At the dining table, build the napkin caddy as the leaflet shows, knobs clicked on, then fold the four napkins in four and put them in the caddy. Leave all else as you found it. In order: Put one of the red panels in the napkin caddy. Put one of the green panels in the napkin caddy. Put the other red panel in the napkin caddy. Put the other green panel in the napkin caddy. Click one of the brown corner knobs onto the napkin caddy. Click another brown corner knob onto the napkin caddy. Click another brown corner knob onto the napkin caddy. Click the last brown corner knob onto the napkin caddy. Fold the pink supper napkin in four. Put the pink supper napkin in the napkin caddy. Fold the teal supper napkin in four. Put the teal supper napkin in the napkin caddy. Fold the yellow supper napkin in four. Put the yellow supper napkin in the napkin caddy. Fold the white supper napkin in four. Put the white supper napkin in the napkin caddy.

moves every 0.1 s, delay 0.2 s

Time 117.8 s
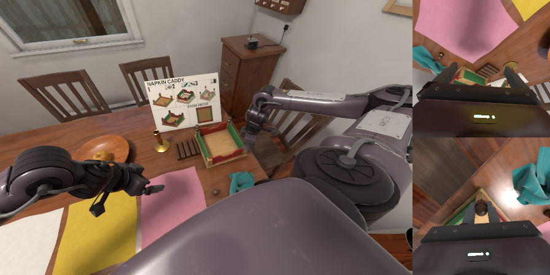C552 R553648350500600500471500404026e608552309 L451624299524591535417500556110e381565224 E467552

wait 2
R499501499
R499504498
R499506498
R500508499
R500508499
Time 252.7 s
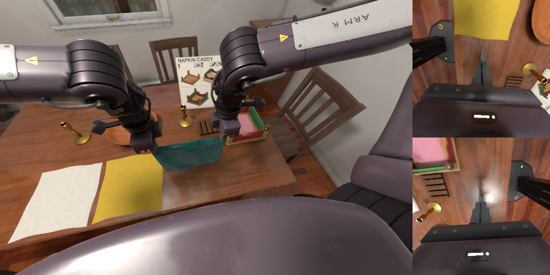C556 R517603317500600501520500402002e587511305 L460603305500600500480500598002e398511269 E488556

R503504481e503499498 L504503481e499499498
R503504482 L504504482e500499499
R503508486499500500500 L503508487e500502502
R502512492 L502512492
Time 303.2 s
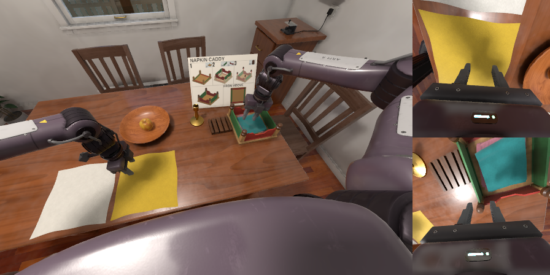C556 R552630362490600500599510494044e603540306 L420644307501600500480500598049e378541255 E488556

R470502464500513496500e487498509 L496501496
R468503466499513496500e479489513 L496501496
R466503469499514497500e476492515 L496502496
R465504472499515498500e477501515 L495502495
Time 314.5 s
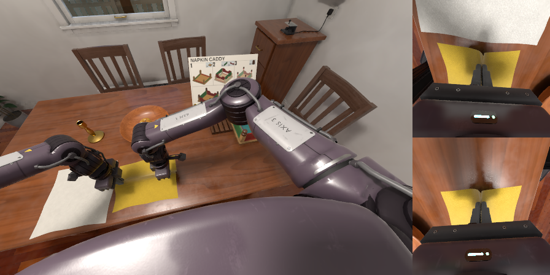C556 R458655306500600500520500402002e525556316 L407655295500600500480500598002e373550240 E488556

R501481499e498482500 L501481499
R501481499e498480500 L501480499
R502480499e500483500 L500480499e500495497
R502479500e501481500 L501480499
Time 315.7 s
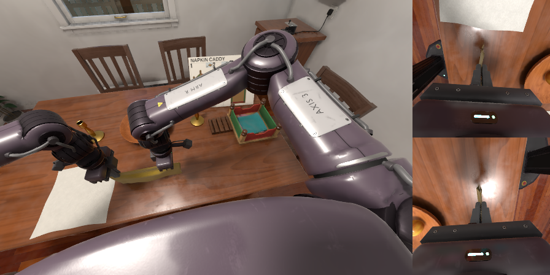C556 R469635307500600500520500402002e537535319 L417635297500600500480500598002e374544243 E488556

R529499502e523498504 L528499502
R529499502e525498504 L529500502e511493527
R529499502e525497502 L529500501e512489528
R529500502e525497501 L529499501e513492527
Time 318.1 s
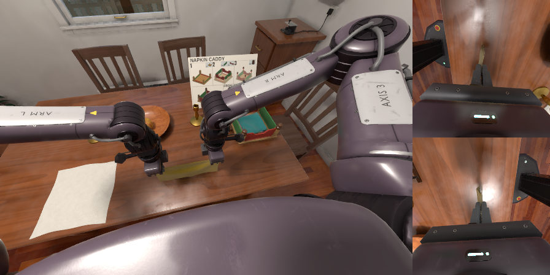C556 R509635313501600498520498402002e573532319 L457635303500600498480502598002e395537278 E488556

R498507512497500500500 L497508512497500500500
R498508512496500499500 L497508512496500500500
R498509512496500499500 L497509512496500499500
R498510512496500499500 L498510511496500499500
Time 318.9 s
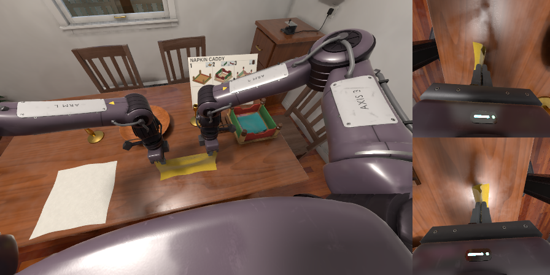C556 R506644325503599485519485403002e567538321 L455644314504599486480515597002e400542284 E488556

R499511511496500499500 L498511510496500500500
R499511511495500499500 L498511511496500499500
R498511510495500499500 L498511510496500499500
R498511510496500499500 L497511509496500499500
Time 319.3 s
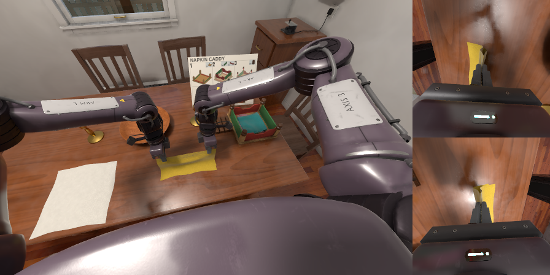C556 R505649330505598479519478404002e561542322 L454649319505598478481522596002e406546288 E488556

R498511509496500499500 L498511509495500499500
R498511509496500499500 L498512509495500499500
R499512509495500499500e477510500 L498512509496500500500
R499512509495500499500 L498512509496500500500e524509510
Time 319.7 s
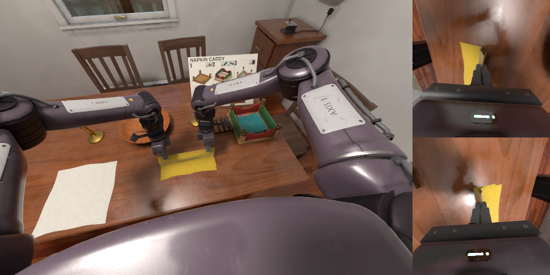C556 R504654334506596471519471406002e554547323 L453654324506595471481530594002e412550292 E488556

R499511509495500499500 L498511509495500499500
R499512509495500499500 L498511509495500499500
R499511509496500499500 L498512508495500499500
R499509508497500499500 L498509508496500499500
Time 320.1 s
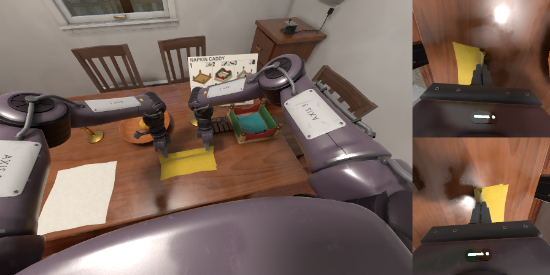C556 R503659339507593464518463409002e544552322 L452660329508593464482537591002e422554296 E488556

R499506506497500499500 L498506506498500500500
R500503503 L499503503499500500500
R500501500
hold
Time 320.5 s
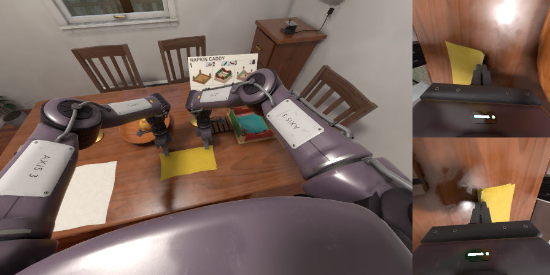C556 R503663343509591458518458411002e536557319 L451663332509591459482542589002e432559297 E488556

hold
hold
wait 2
R502499498 L500499497
R503499498 L499499496
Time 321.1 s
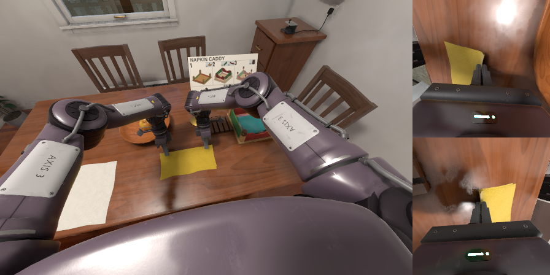C556 R502664343509591459518458411002e535557319 L451664333509591459482542589002e432559297 E488556

hold
hold
R502500498500500500500
hold
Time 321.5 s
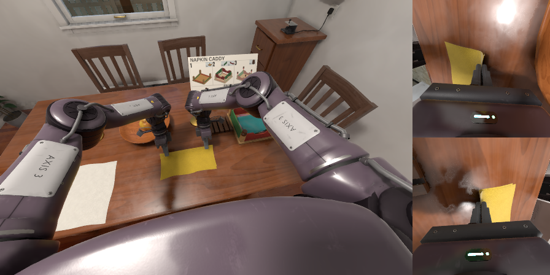C556 R503664343508591459518458411002e536557319 L451664332509591459482542589002e431559297 E488556

R502499498500500500524 L499500498500500501524
hold
L499499497
hold
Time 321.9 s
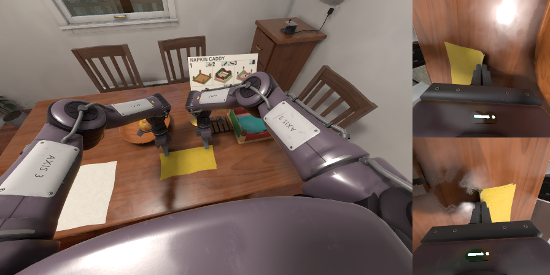C556 R503664343508591459518458411003e536557319 L451664332509591459482542589002e431559297 E488556

hold
hold
hold
hold
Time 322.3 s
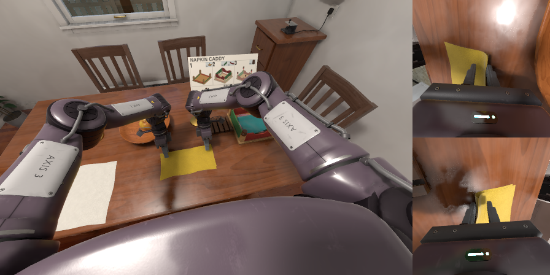C556 R503664343508591459518458411026e536557319 L451664332508591459482542589026e431559297 E488556

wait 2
R501497499501500500500 L500497498
R501494499502500500500 L500494499502500500500
R501490500505500501500 L500490500505500501500
R500486500507500501500 L500486500506500501500
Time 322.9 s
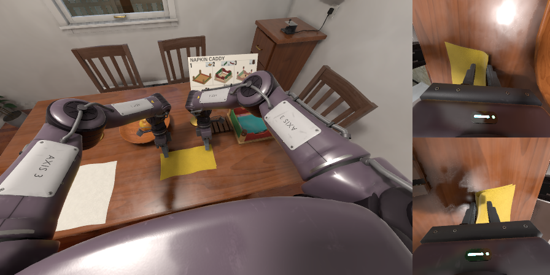C556 R503663343508591460518459411026e537556320 L450663332508591460482541589026e430558297 E488556

R499484500508500502500 L499484499508500502500
R497485500508499502505 L497484499509500502503
R495488500507495502500 L495485497508500501500
R494491499506490503512 L494488495506500501507
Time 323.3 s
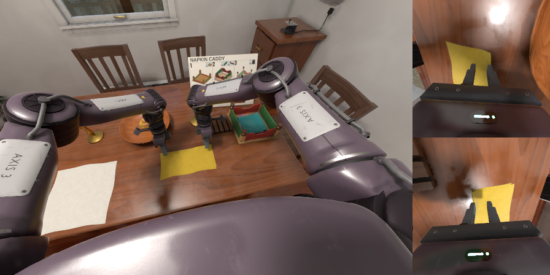C556 R502657344506595471519470407026e547549322 L450657333506595471481530594026e418551294 E488556

R494494498506487503500 L493490493506500501500
R493496497506485503506 L493492491506500501504
R492496496505485503500 L492492491506500501500
R492496496505485503507 L491493490506500501504
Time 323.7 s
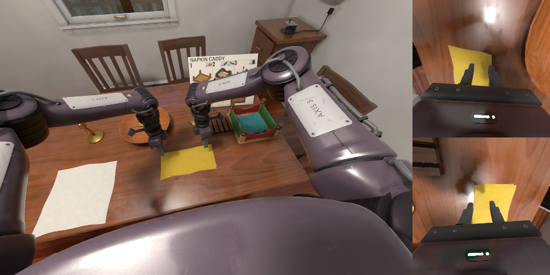C556 R499654343506598481538480410044e548544322 L447652330504598480481520596037e408547289 E488556

R491497497505485504500 L491493490506500501500
R491498496505485504506 L491493490505500502504
R491498497505486503500 L491493490505500502500
R492498497505486503507 L491493490506500501504
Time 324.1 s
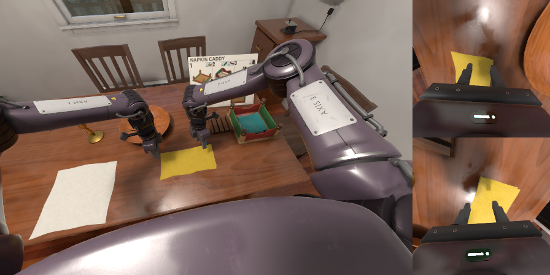C556 R495653342504599490559489420057e548541322 L443649327502599489480511597045e400544284 E488556

R491498497505485504500 L491494490506500501500
R491498496505485503506 L491494490505500501500e488495488
R491498496504485502500e497502500 L491494489504500501500e489494488
R492499497502484501507e498508501 L490495488e491496489
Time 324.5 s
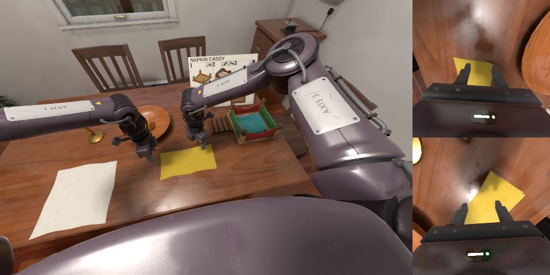C556 R491653341501600498576498435070e547539322 L438647323501600498480502598049e393542277 E488556

R493500497500484501500 L489496488
R492499497500484501506 L489496488
R492500496500484500500 L488496486
R492500496500484500506 L489496486
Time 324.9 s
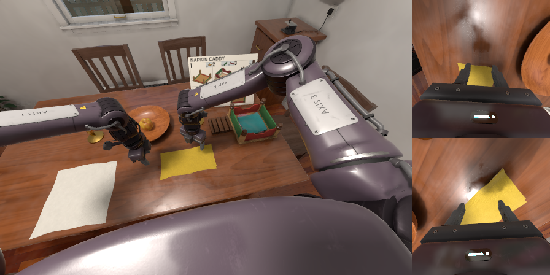C556 R487652340500600500590500455083e546540321 L433645318500600500480500598049e388540271 E488556

R492499497500485500500 L489497487
R493500497500485500507 L489497487
R493501497500484500500 L489497487
R492500497501484501506e490502498 L489497487
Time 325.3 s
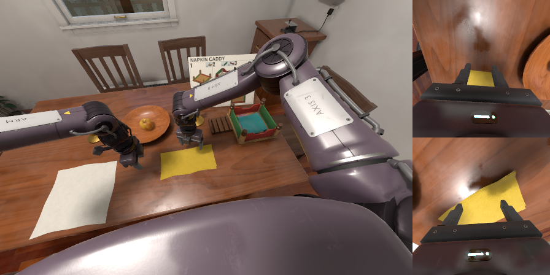C556 R483653339501600500598499478096e541539321 L428644312500600500480500598049e383540264 E488556

R492500497500484501500e493505499 L489497487
R493500496500484500506e495509500 L489497487
R493500496500485500500 L490497487
R493501497500486500500 L490497489
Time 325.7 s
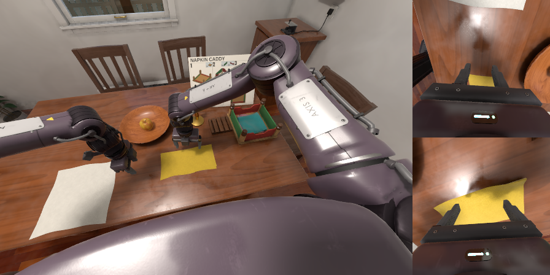C556 R479653338500600500600500503108e538540320 L423643307500600499480501598049e380540257 E488556

R495500498500490500500 L493497492
R498500498500494500500 L496498494
R500500499
hold
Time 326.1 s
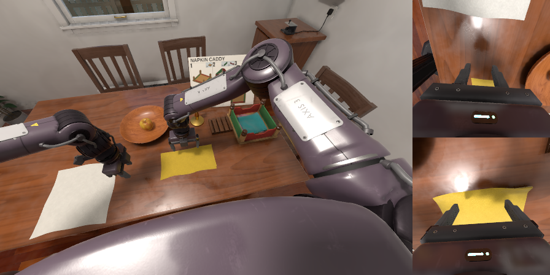C556 R477654337501600500598499519108e536541320 L419642303500600500480500598049e377540252 E488556

hold
hold
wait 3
R502499500 L502499500
hold
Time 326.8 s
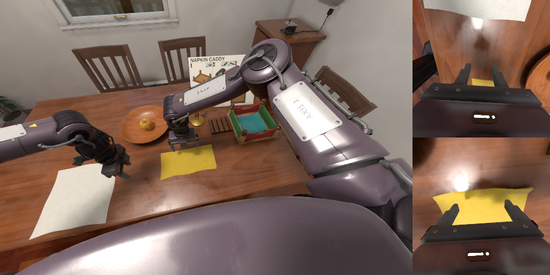C556 R476654337501600500598500520108e535541319 L419642303500600499480501598049e377540252 E488556

hold
hold
R501501499
R500504500
R500509500500499501500
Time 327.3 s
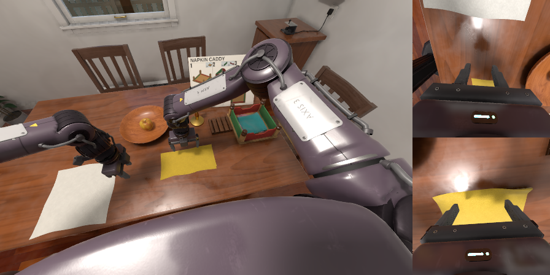C556 R477654338501600500598500519108e535541319 L419642303500600499480501598049e377540252 E488556

R501512501e499514501
R501513501e499517501
R501514501501500500500e497516501
R501515500
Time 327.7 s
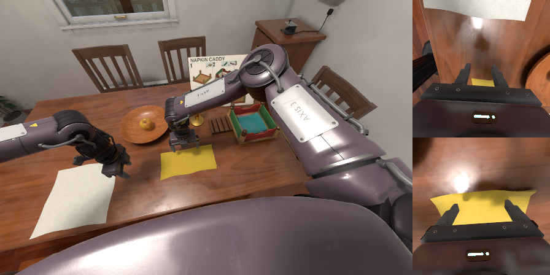C556 R476658338500600499598500520108e535546320 L419642303500600499480501598049e377540252 E488556

R500513501
R500509501
R501505500e499511500
hold
